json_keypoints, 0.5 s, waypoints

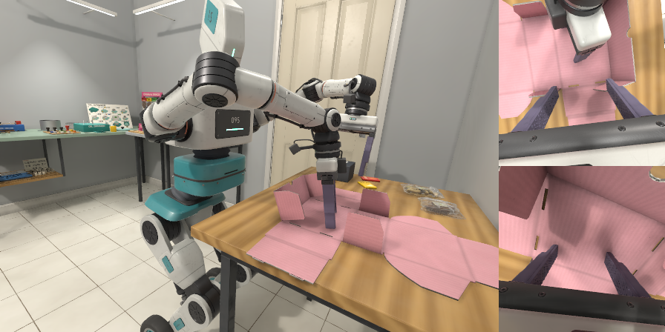R 523 -49 817, 18 4 -98, -21 98 0, 93. L 512 76 925, -4 -25 -97, -100 1 4, 96. Base. Camera 648 -676 1090, -52 82 -24, 83 55 5
{"right": {"points": [501.7, -53.9, 934.7, 534.8, -104.8, 816.6, 511.1, 6.1, 816.7]}, "left": {"points": [516.0, 106.3, 1040.7, 454.0, 76.2, 926.8, 569.5, 75.6, 922.7]}, "base": [0.0, 0.0, 0.000]}

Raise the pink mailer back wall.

{"right": {"points": [502.3, -55.6, 923.0, 534.7, -106.1, 804.6, 510.4, 4.8, 805.1]}, "left": {"points": [596.3, 96.3, 1011.9, 522.5, 79.6, 893.4, 669.1, 80.3, 892.7]}}
